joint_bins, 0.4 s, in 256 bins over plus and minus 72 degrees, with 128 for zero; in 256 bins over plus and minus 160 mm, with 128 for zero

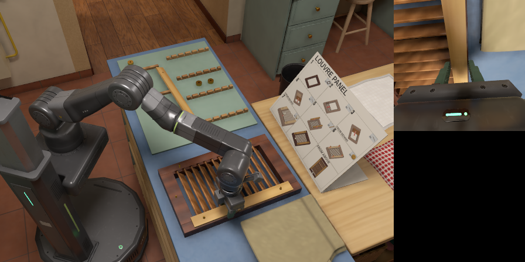R joints 98 63 38 0 79 -47, -108 -691 928, 0 0 -100, -78 -62 0, 41. Torso joints 451. Base. Camera -695 -747 2001, 62 17 -76, 27 -96 0

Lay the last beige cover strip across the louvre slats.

128 126 127 128 131 128 116 128 128 128 128
